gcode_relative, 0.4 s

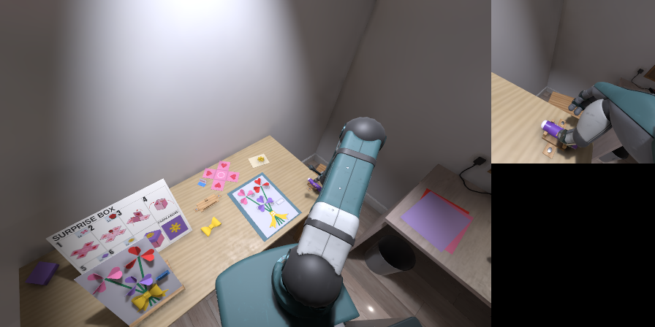R 494 -388 89, 34 11 -93, 34 -94 1, 42, tips 15 18 124, 21 75 125, 4 76 125. Base. Camera 13 152 962, 61 -17 -78, -28 -96 0

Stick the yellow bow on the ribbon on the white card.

G91 G1 X-0.1 Y-0.1 Z0.7 A0.0 B0.0 C0.0 S46.4
M100 (thumb) -0.1 -7.1 2.0
M100 (index) -1.1 8.5 2.4
M100 (middle) 0.0 -9.8 -4.0
